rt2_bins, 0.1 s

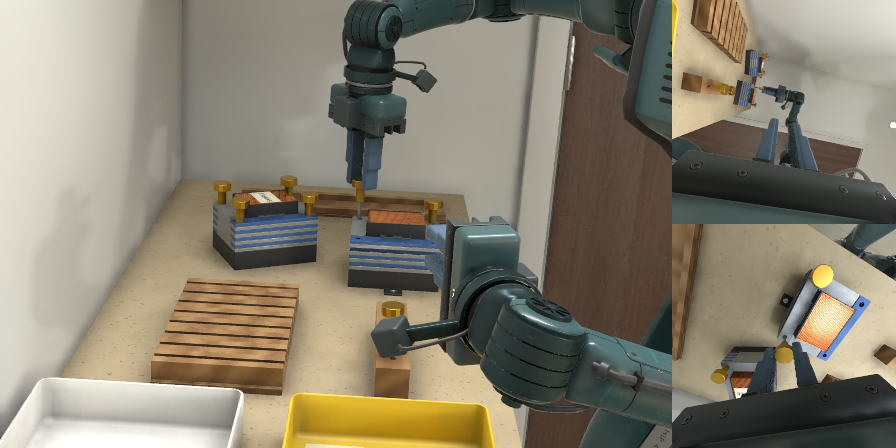R 388 -328 125, 2 -1 -100, -48 88 -2, 24. L 410 212 219, 9 -100 1, 1 1 100, 17. Base. Camera 646 1118 553, -15 -94 -32, -99 14 5

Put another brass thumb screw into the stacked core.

0 128 128 126 128 128 128 223 128 128 128 128 128 128 216 128 128 128
